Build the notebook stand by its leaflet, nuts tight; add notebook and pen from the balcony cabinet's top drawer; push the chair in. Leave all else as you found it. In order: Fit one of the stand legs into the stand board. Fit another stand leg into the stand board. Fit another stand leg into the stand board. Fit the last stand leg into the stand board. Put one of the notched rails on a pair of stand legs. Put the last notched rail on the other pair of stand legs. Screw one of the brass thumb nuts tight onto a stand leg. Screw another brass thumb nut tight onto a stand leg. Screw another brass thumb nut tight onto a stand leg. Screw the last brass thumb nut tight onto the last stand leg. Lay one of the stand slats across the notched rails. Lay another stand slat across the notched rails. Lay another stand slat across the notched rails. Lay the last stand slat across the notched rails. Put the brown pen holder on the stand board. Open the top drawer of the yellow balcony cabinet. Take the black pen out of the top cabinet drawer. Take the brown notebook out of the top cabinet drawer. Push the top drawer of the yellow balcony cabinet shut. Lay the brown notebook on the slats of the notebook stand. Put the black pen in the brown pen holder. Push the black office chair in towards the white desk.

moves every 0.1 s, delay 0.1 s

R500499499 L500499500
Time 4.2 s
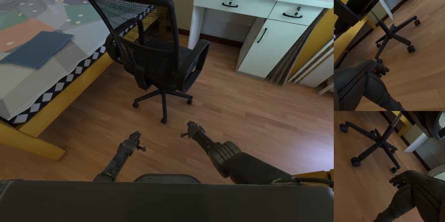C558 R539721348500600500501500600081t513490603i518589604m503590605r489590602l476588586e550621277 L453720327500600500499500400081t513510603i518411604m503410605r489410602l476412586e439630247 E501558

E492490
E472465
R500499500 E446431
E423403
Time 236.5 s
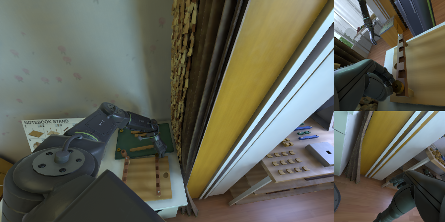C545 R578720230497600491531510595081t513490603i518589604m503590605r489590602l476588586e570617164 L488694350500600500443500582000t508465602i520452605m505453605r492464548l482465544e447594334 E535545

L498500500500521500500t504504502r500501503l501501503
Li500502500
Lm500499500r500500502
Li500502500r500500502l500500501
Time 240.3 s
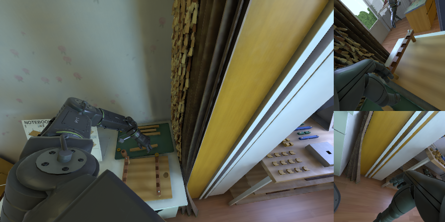C545 R578720230497600491531510595081t513490603i518589604m503590605r489590602l476588586e570617164 L464687356500600500406500534034t513484605i520437606m505437605r492466555l482467550e422584329 E535545

L460498509500456500500
L460498509500456500500
L459498509500456500500
L459499509501455500500
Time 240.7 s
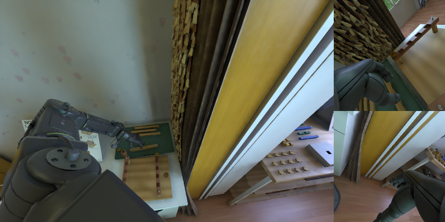C545 R578720230497600491531510595081t513490603i518589604m503590605r489590602l476588586e571617164 L452687359500600500401500486034t513484605i520437606m505437605r492466555l482467550e412581323 E535545

L460499509501457500500
L466499507501462500500
L472499506500469501500
L477499505500474501500
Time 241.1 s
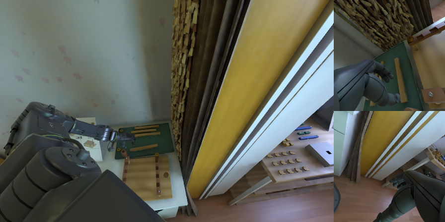C545 R578720230497600491531510595081t513490603i518589604m503590605r489590602l476588586e571617164 L440687362500600500418500443034t513484605i520437606m505437605r492466555l482467550e406579317 E535545

L480499505500477500500
L481499505501478500500e489504484
L483500504500479500500e488510479
L488501502500482499500e486519471
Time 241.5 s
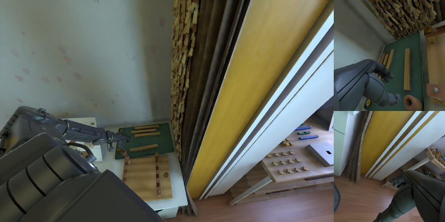C545 R578720230497600491531510595081t513490603i518589604m503590605r489590602l476588586e571617164 L433687364500600500436500423034t513484605i520437606m505437605r492466555l482467550e402579313 E535545

L487500502500485500500e486524463
L486498503500487500500e488526461
L482497505501486501500e491527461
L477497506501479501500e495536452
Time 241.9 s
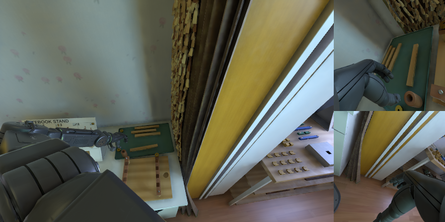C545 R578720230497600491531510595081t513490603i518589604m503590605r489590602l476588586e571618164 L430687364501600499451499413034t513484605i520437606m505437605r492466555l482467550e398585303 E535545

L471499507501471501500
L468504507501468501500
L470510507501470501500
L480521504501479501500
